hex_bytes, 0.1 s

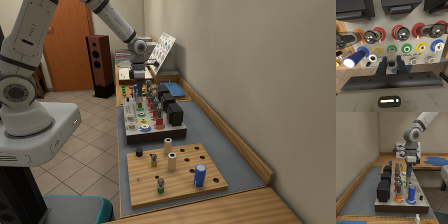R -133 374 880, 0 100 -1, 24 -1 -97, 28. Base. Camera 532, 1 48 88, 100 -3 0

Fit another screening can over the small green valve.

7FF800873800800800FDE800800800
